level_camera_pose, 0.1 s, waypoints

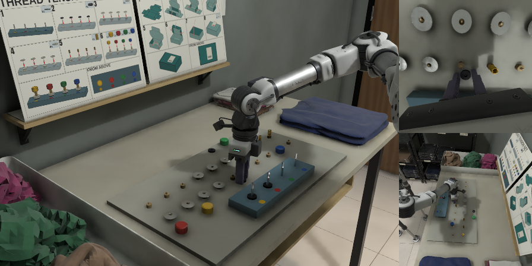R 121 572 999, -1 100 1, 42 0 91, 28. Base. Camera 597, 0 40 92, 100 0 0
R530643500499600501542500591028 B500500500

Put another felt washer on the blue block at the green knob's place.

R530643500500600500542500591022
